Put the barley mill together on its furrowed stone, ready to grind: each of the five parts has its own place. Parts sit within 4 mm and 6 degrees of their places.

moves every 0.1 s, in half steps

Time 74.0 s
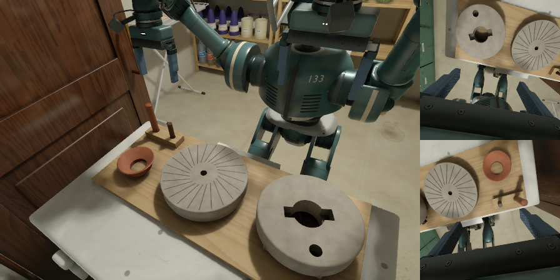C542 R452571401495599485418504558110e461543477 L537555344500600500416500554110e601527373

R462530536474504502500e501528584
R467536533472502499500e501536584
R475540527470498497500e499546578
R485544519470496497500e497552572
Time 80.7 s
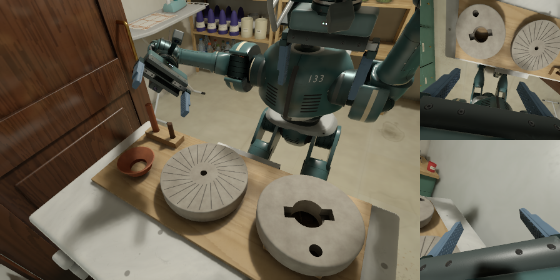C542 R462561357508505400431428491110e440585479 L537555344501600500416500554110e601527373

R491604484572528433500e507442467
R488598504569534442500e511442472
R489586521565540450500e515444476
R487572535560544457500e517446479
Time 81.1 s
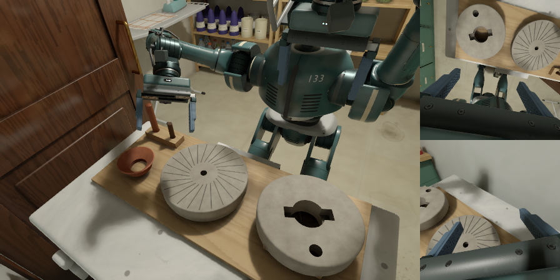C542 R460583357498555416403478488110e441573473 L537555344500600500416500554110e601526373

R484560545556546465500e519446485
R483548553553546470500e522448489
R484536558546546475500e521454491
R485526559540544480500e522458496
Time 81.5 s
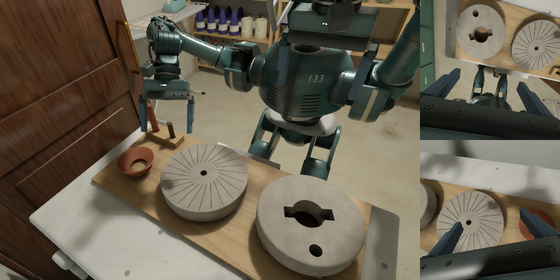C542 R458592367491580440401498513110e446563471 L537555344501600500416500554110e601527373

R486518558535542486500e522460499
R488510554532538489500e522464499
R491504547526534491500e519470498
R493502543522530493500e516476501
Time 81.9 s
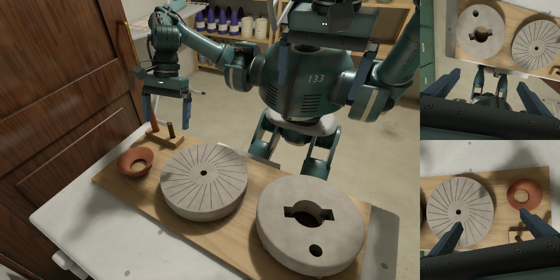C542 R455595378486592463408502540110e450555471 L537555344501600500416500554110e601526373

R494500535516524495500e513480500
R495498526513518497500e511484502
R497498520509512498500e508490501
R500498510504506499500
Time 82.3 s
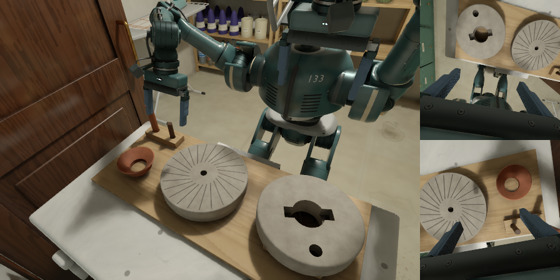C542 R455595384484595475415500553110e452552471 L537555344500600500416500554110e601526373

R500500503
hold
R500500500500500500500
R500500500
R500502503502500499460
R497506510505500496460
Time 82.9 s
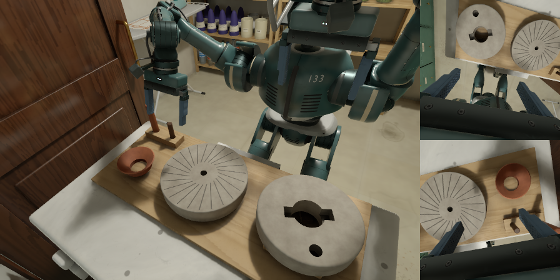C542 R454595385484596475415500553107e452552471 L537555344500600500416500554110e601527373

R496510521511500494460e487516503
R491516537516500491460e481530505
R489524551520500487460e476540508
R486532564525502483460e477542515
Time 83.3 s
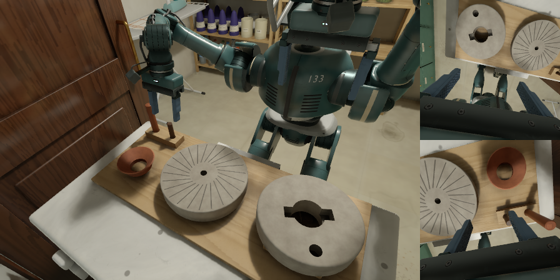C542 R453598392491598485415500553071e449558472 L537555344500600500416500554110e601527373

R485540567526502485467
R483552561519500488500
R486556548512500493500
R490548533
